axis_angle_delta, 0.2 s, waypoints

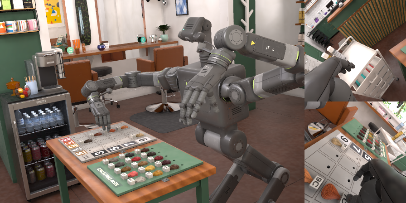R 401 -353 894, 0 8 -100, 0 100 8, 20, tips 15 22 125, 15 72 126, 7 43 74, -10 40 66, -21 39 59. L 439 433 1148, 0 0 -100, -100 0 0, 96, tips 15 12 123, 21 -106 124, 4 -106 125, -13 -107 122, -28 -104 102. Base. Camera 1007 1126 1430, -50 -83 -26, -84 53 -8

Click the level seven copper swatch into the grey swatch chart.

right position: 0.1 1.1 1.5; rotation: 1.00 -0.05 0.00 1.0; gripper: 2.0; thumb: 0.0 0.1 0.0; index: 0.0 0.0 0.0; middle: 0.0 0.0 0.0; ring: 0.0 0.1 0.0; little: 0.0 0.0 0.0
left position: 0.1 -0.1 0.1
base: 0.0 0.0 0.0
